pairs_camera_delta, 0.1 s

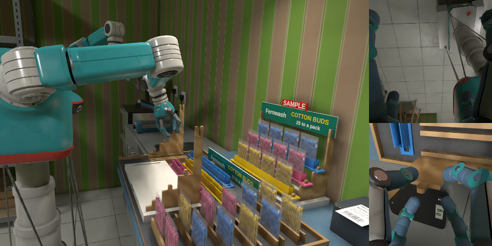R -54 35 1021, 29 90 31, -88 12 46, 41, tips 0 -27 123, 27 0 123, 0 27 123, -27 0 123. L -320 -208 1166, -3 98 20, 90 12 -42, 126, tips 0 73 123, 73 0 123, 0 -73 123, -73 0 123. Base. Camera 372, 3 -98 -21

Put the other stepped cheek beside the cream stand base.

R: position x=+5 y=+14 z=+5 rotation rx=+0.0 ry=+0.0 rz=-0.1 grip=-8 thumb thumb_x=+0 thumb_y=+4 thumb_z=+0 index index_x=-5 index_y=+0 index_z=+0 middle middle_x=+0 middle_y=-5 middle_z=+0 ring ring_x=+5 ring_y=+0 ring_z=+0 | L: position x=+0 y=+0 z=+0 | base forward=+0 left=+0 turn_left=+0.0
